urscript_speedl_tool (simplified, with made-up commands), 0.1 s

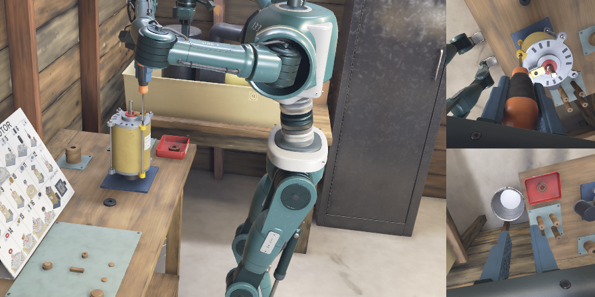R -91 537 1941, 0 100 1, -11 1 -99, 25. L -190 550 1589, 0 100 1, -72 -1 69, 29. Base. Camera 921, 3 43 90, 100 -7 0

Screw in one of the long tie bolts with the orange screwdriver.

right: speedl(in_tool([0.000, 0.000, 0.000, 0.00, 0.00, 0.00]), a=5)
right: rq_move(198)
left: speedl(in_tool([0.000, 0.005, 0.001, 0.04, -0.04, 2.23]), a=5)
left: rq_move(253)
set_base([0.000, 0.000, 0.00])
